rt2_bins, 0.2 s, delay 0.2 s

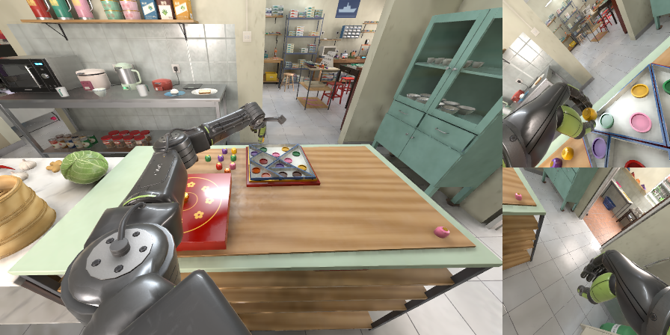R 289 -445 229, 0 0 -100, 97 -25 0, 15, tips 15 32 125, 21 62 125, 4 62 125, -12 62 122, -27 64 109. L 631 555 93, 17 13 -98, -80 -56 -22, 22, tips 15 -27 124, 24 -65 126, 6 -65 125, -10 -42 59, -22 -41 54. Base. Head 46 37. Camera 81 62 478, 56 57 -60, 71 -70 0

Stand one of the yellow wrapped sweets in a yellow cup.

0 128 128 128 128 128 128 216 128 128 128 128 128 128 128 128 128 128 128 128 128 128 128 152 103 128 132 121 115 233 128 128 128 128 127 128 128 128 129 128 128 129 128 128 129 128 128 128 128 128
